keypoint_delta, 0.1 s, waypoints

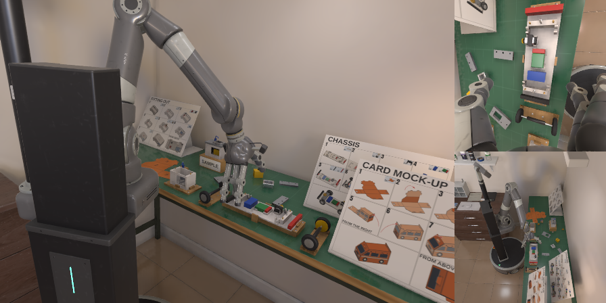R 110 416 898, 36 92 14, -53 32 -78, 150, tips 0 -87 175, 30 124 157, 0 86 178, -30 125 157. Base. Camera 539, 2 33 95, 100 -7 0

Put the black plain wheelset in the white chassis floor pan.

R459497548470534496452490483t500500500i500500500m500500500r500500500 B500500500
